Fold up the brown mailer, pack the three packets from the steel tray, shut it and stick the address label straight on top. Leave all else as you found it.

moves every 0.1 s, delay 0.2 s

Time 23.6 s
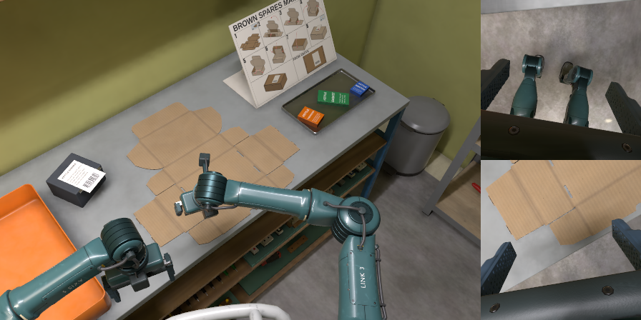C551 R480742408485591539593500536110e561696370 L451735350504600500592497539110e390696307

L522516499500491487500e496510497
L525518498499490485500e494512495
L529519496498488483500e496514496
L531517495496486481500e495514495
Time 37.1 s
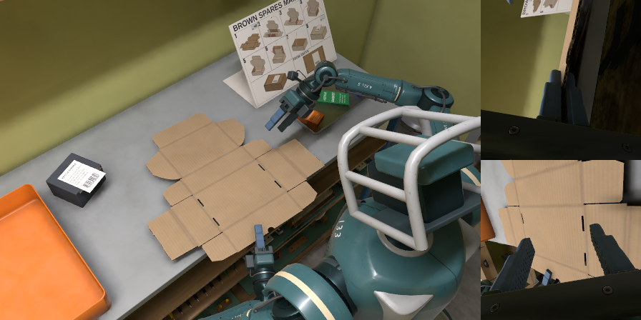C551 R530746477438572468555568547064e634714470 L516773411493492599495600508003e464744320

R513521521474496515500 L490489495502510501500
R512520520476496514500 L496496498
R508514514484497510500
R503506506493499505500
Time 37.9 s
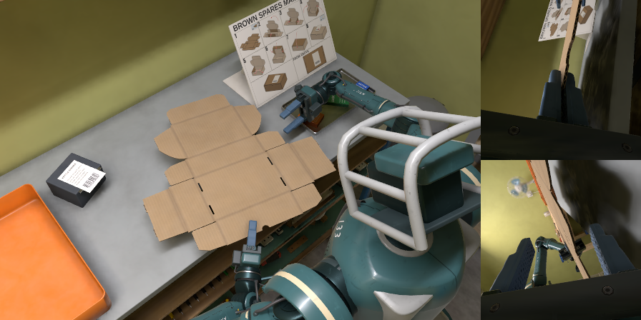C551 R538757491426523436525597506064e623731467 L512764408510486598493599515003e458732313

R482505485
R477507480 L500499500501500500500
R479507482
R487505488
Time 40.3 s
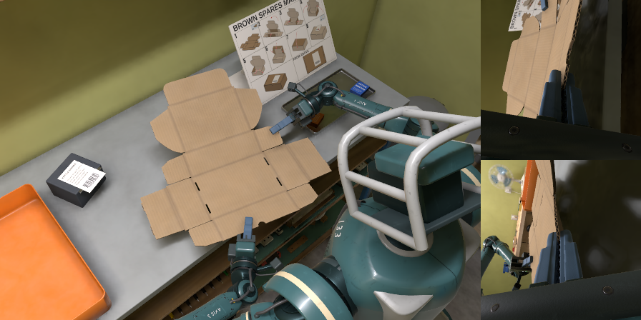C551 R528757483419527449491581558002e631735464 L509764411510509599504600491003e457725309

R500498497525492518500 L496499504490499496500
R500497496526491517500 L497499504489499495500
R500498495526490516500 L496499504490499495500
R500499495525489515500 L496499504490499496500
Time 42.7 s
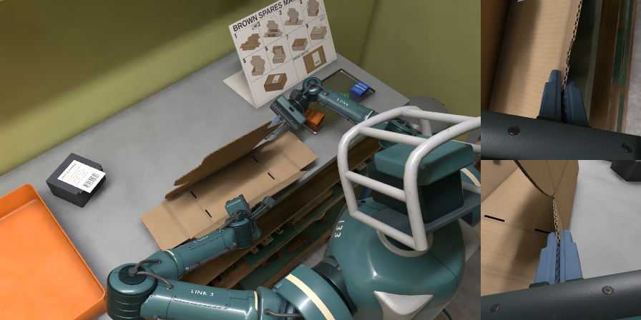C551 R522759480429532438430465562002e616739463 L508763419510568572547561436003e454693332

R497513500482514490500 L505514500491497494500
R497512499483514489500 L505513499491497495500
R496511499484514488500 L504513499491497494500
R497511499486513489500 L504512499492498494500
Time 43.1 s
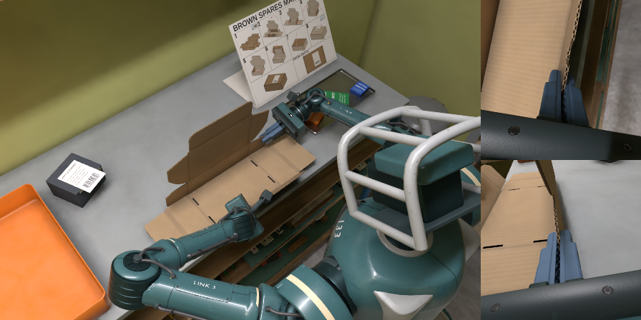C551 R521765481421526445442493581002e620743461 L509767419513575565555549432003e455691337

R498507500492508493500 L503508500495499497500
R499504500497503497500 L503504500
L502502500499500498500
hold
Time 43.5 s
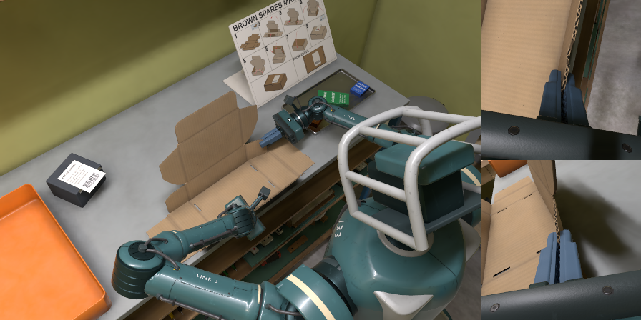C551 R519769480416529454457516589002e624745460 L511771419515580558560539430003e456690342

hold
R500502500500500500540 L501504500
R501502498502499499540 L501506500
R506502490512493496540
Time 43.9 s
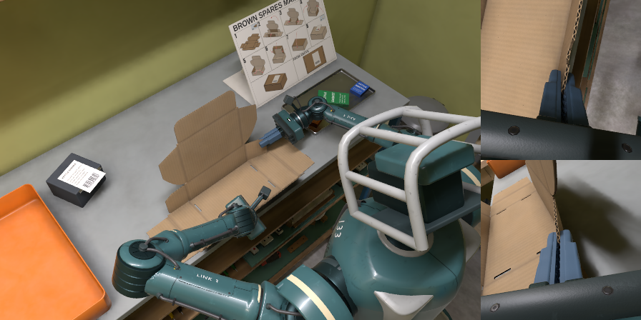C551 R519769480416529454458517589002e624744460 L511771419515580558561539430003e456690342

R511501482521487491539
R509498479523484486500
R504496479521484481500
R495494476518487480500
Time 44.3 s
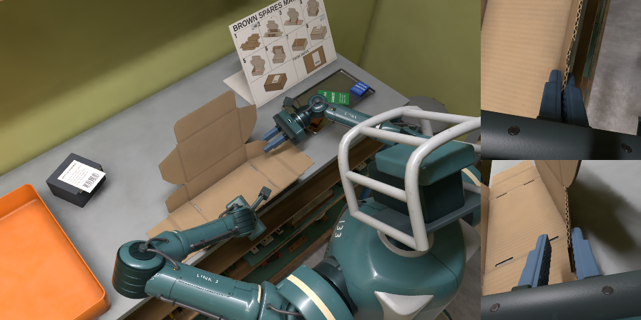C551 R522769477422541452450507587029e627741462 L511771419515580558560539431003e456690342

R486494472514491483500
R477499473508496490500
R472502478503498496500
R480503488
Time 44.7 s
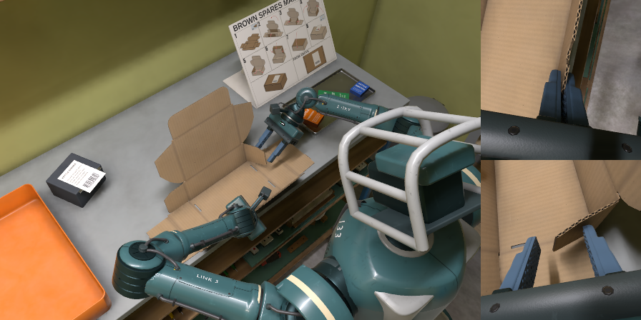C551 R521767467446571455436500577050e621731467 L511771419515580558561539431003e456690342

R494500497500502500480
R516494504500511500500
R535488507499519501460
R549483504499521501464
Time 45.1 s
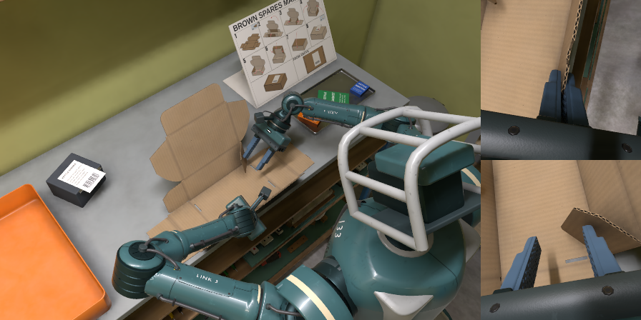C551 R514768461449575457436500576045e614731467 L511771419515580558561539431003e456690342

R554481497499518500500
R555483486500510500500
R553487476
R549494467
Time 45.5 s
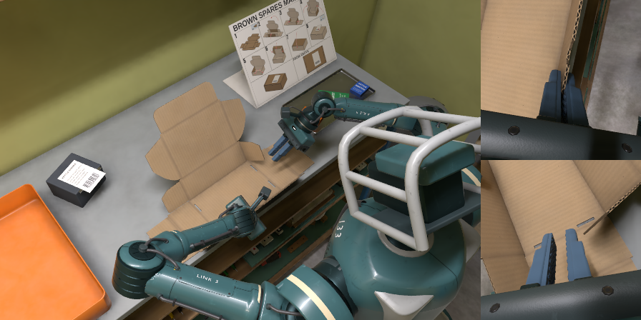C551 R531761462439574472458500591009e638726466 L511771419515580558561539431003e456690342

R541504462
R522523468
R501538480e501507498
R486535499
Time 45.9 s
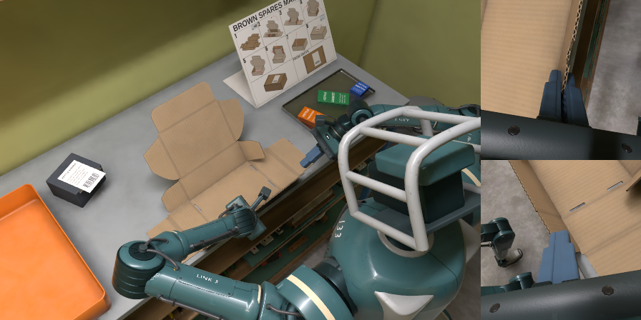C551 R552758449438574475462499592000e660718459 L511771419515580558561539431003e456690341

R480520517
R475504523
R470492521500501500500
R465488510500501500500
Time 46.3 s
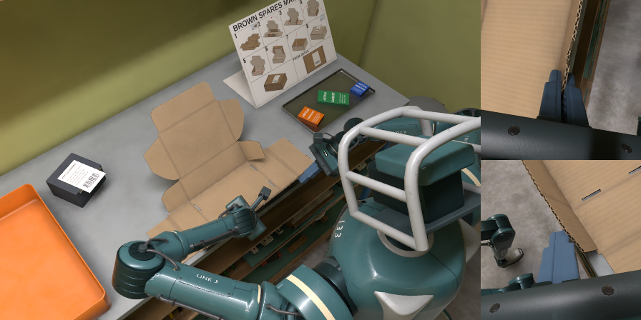C551 R549771447438574474461500592000e657722459 L511771419515580558561539431003e456690341

R463491497 L501506499
R466496483
R473500476
R485501482
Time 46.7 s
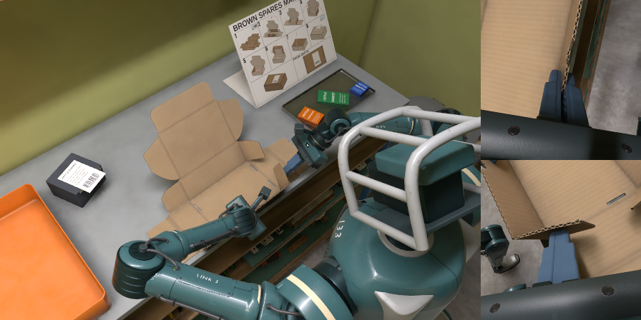C551 R535767451438574474461500592000e644727464 L511771419515580558561539431003e456690342

R498500494
R516492507
R533484518499499501500
R543481531498496504500 L500504499500501497500
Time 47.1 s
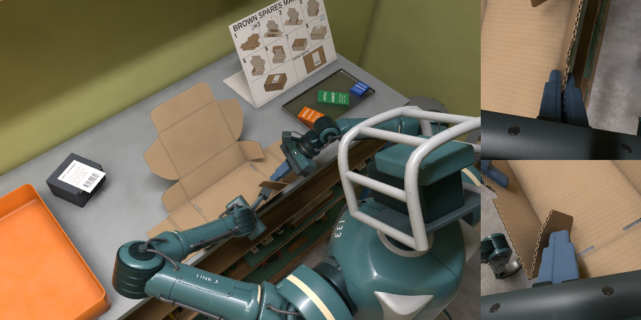C551 R529767445438574474462500592000e637730465 L511771419515580558561539431003e456690342

R543484542496492507500 L499502498501501495500
R540488550494489509500 L498500498502501494500
R538490554492487512500 L498498498503500493500
R537493555492486513500 L498497498504500493500
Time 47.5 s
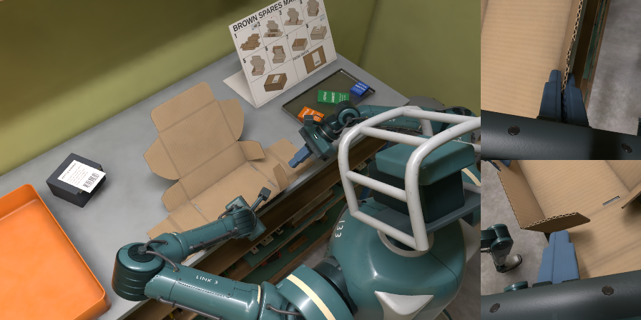C551 R544760456436570469457501590000e653723462 L511771419516579559560539431003e455691340

R534499553492486513500 L497496498504499494500
R524519542494489510500 L497496499504499494500
R512541529496492507500 L497496499504499494500
R496548509
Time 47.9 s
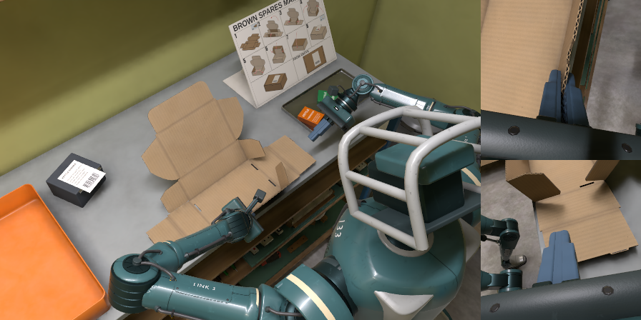C551 R559757478432553449440501580000e655724460 L510770418522575562562538432003e454692335

R483542493e482517501
R474527482e489511500 L500500499501500497500
R473512479e492507500
R482503485500500500500e496503500
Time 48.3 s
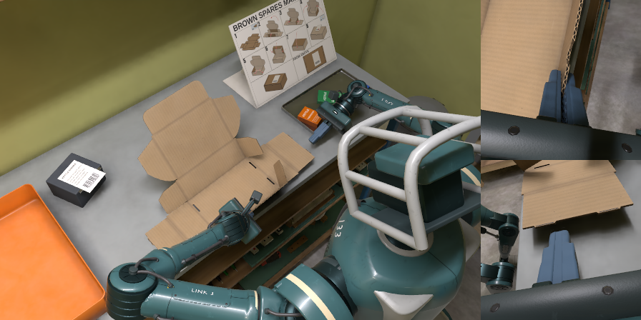C551 R560773484433546442435500576000e646733461 L509769418524573564564538433003e453693332

R493501493
hold
hold
R490496510499500500540
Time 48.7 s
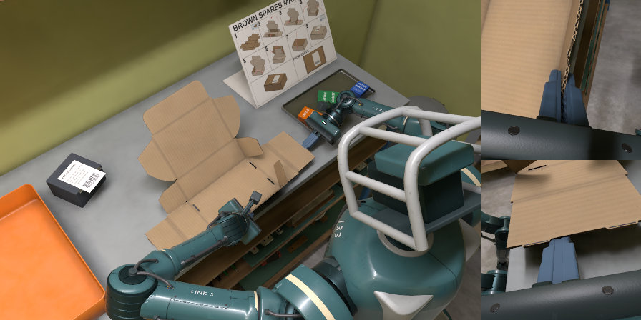C551 R552776478433546442435500576000e644734461 L509768418525572564564538433003e453693331

R480491520499500501540
R474488525499500502540
R474488524499500501540 L501501500500499498500
R471486519499500501540 L502503500499500499500
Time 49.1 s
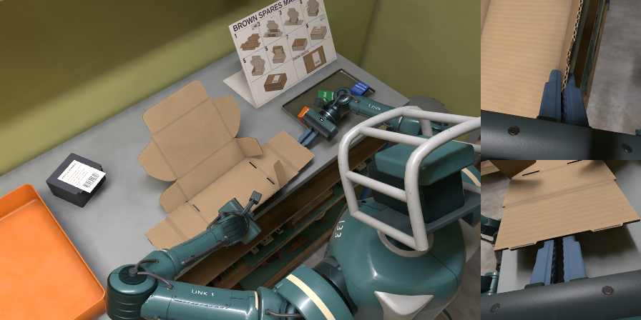C551 R549774482432546442435500576012e638735463 L509768418525572564564538433003e453693331

R468484511499500501540 L502505501497500501500
R467483506500500500540 L503507501496500502500
R465484504500500500540 L503507501496500502500
R463490500499500501540 L503506501496501503500e503493514
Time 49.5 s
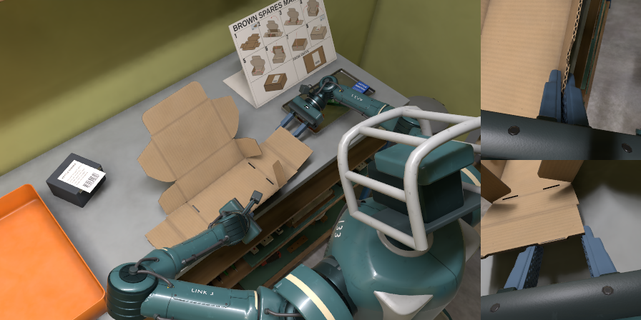C551 R537769490432543441435500576048e622733466 L509769418523574564564538433003e454693333

R463497496499500501540 L502506502496501503500e504493515
R463501491499501501535 L503507502496500504500e503494515
R464502487499501502500 L502507501496500504500e504494515
R468505482497500503500
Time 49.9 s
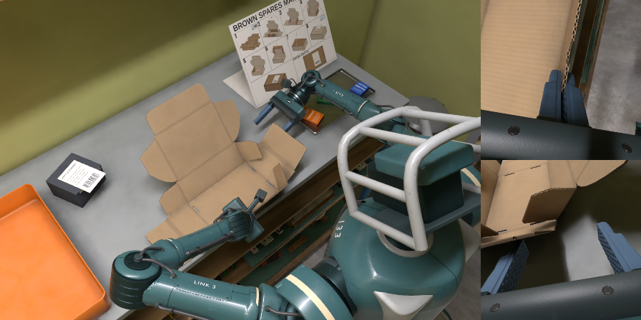C551 R522764491432543440434500575084e607731466 L510771419519578560562538431003e455692338

R474504480496500504500 L501507501495501501500
R488500480494501506500 L500507502492501497500e505490512
R503494482493501508500 L499506503488501494500e506486513
R512490485493501508500 L498506504486501492500e507485514
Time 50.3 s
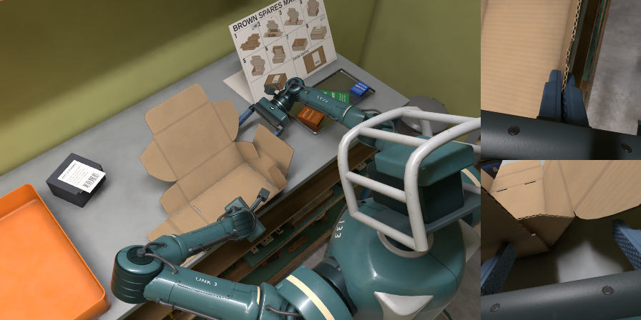C551 R509765484430538439434500575110e598732463 L511771419517579560562539431003e455691340

R513489485495500506500 L498506505486501492500e506489514
R513488486496501505500 L497506505487501492500e504498512
R513488487497503504482 L497506505487501492500e500511508
R514490488498505502500 L497506505488501491500e498516505
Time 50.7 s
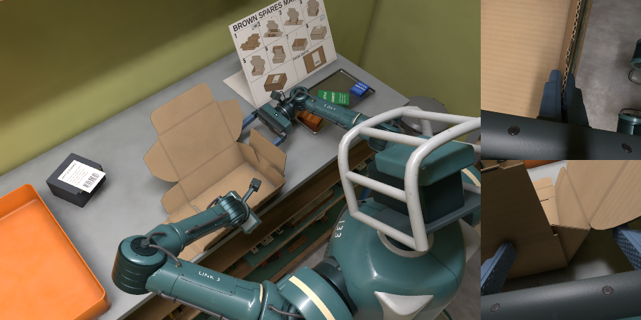C551 R512762477427525437435500576110e608739463 L509771420526584548565521427003e457686342

R514491490499507501500 L497506504489501491500e498517505
R515491491499510501500 L499506503493500494500e500510506
R515492492500511501500 L500506501497500498500e500507504
R510495495500507500500 Le500503502
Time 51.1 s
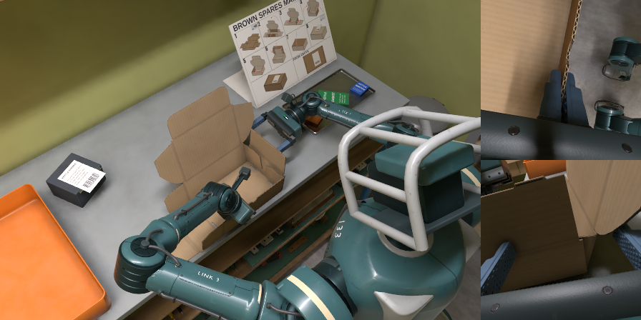C551 R518758471422521442440500580110e623741462 L508771422537587534565501424003e456690344

hold
hold
hold
hold
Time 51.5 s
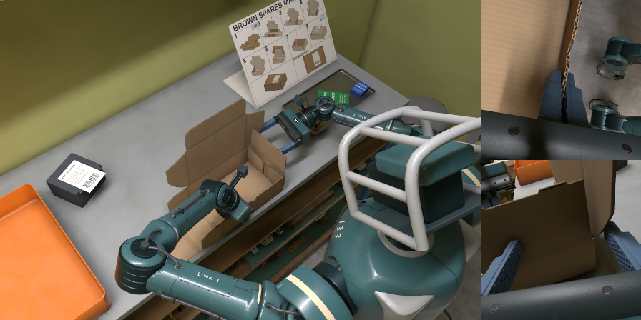C551 R522755469416521450449500586092e633741461 L508771422539586532565499424003e456691344

hold
hold
hold
R499501500
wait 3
R497495499499502501497
R495489497498503502497
R493486494
R491489493499502502500
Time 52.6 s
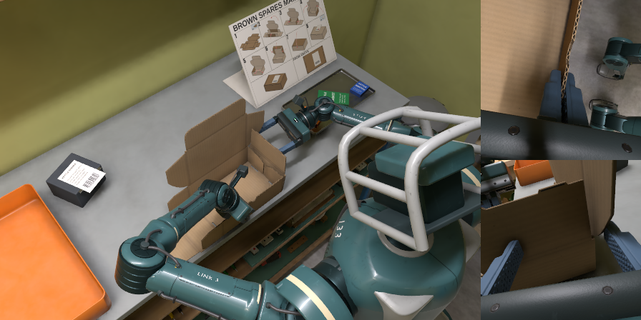C551 R521755469416520450449500586089e633742461 L508771422539586532565499424003e456691344

R489494491
R489501490
R490507490
R492513491
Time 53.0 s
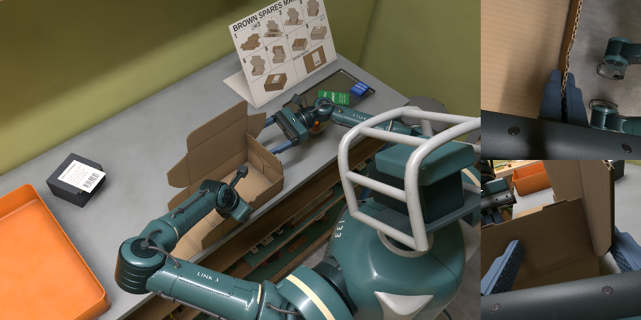C551 R518751466413518453452500588089e633742461 L508771422539586532565499424003e456691344

R494518491
R497521494500500499511
R496520497501503497500
R494518501503507494520
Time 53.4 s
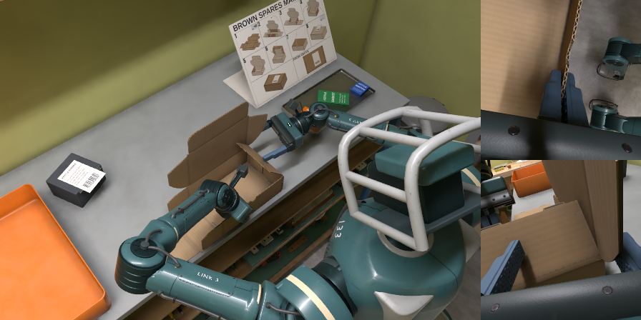C551 R515753463413516453452500588089e631744460 L508771422538586532566499425003e456691344

R492512508504513489500
R494509513505518486500
R498505513505519487500
R500503510504517489500e507459517
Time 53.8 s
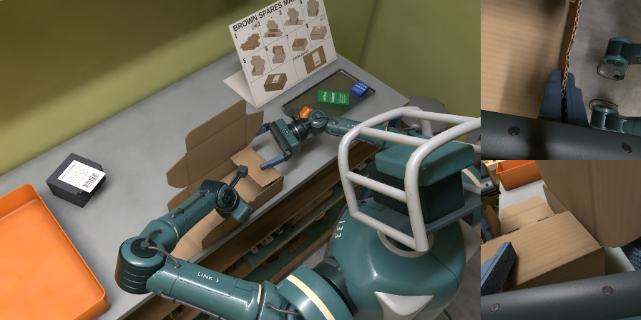C551 R512759464411525462461501592110e632743460 L508771422538586532566499425003e456691344

R501503507502515490500e502454517
R503503504501513490500e500463512
R504503500500512490500e498480506
R504504499500512490500e499498501
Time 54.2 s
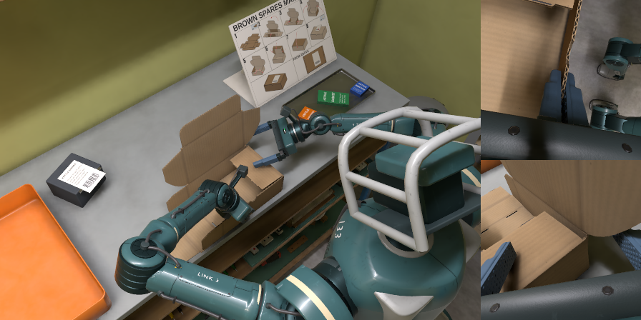C551 R512760468410542487486501599110e635727467 L508771422538586532566499425003e456691344

R504505501500514489500e497510498
R506506501498518487500e492511498
R507505500497521485500
R507505499497522484500
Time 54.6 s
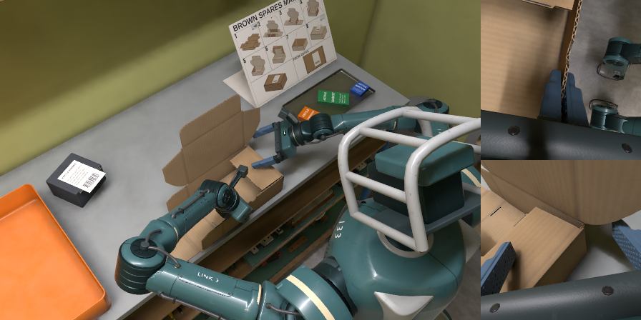C551 R514761468416554503504501600110e634723468 L508771422538586532566499425003e456691344

R507506497496522484490
R508506496494523485500
R508507494492522485485
R507508494491522485500
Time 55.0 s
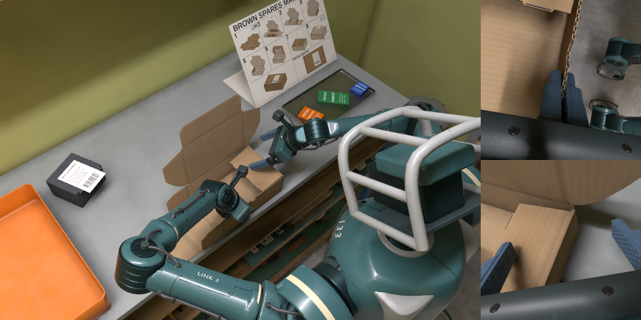C551 R517763467434571524534501594105e627725468 L508771422538586532566499425003e456690344

R507510493490521485500
R507512491489521485500
R507514490489517487478
R507517489491511490500
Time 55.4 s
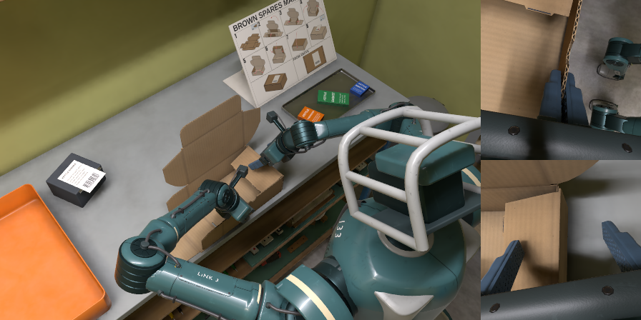C551 R520765465458585532562502578090e614726469 L508771422538586532566499425003e456690344

R507519491493505493483
R505520493494501494500e496502499
R503520497495500494500e496502499
R501519499495500495500
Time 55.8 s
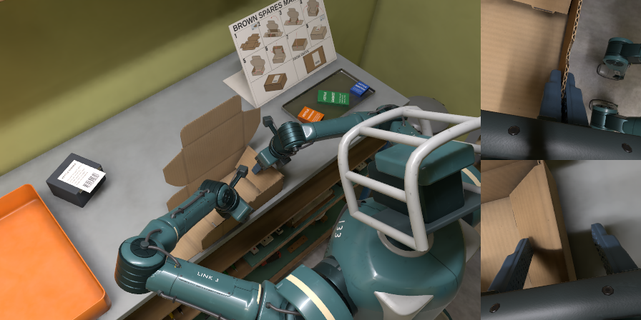C551 R523770460476593527576501565065e607727467 L508771422538586532566499425003e456690344

R501516500495500496460
R500509501497499498460
R499503501499499499460
R500501501500500499460
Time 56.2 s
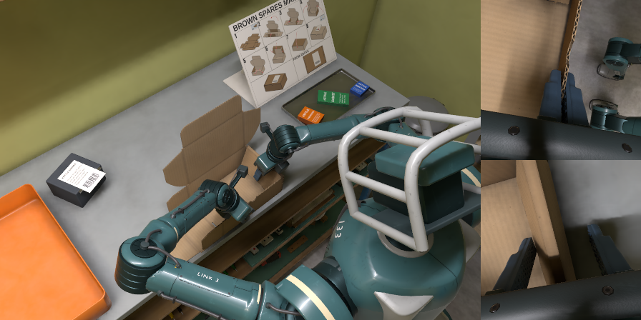C551 R524777459482596520576501565056e606729467 L508771422538586532566499425003e456691344

hold
hold
hold
hold
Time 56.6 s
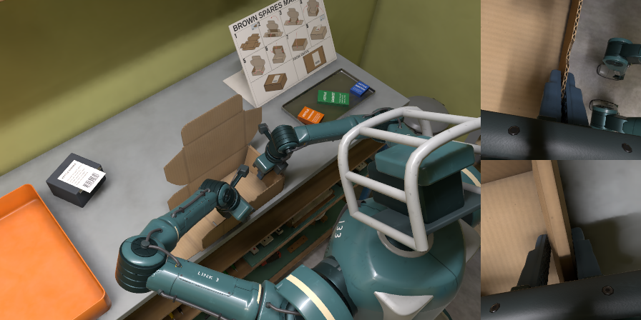C551 R523777458483597518576501565024e605729467 L509771422539586532565499424003e457691345

hold
hold
R498505500500500501497
R497509500
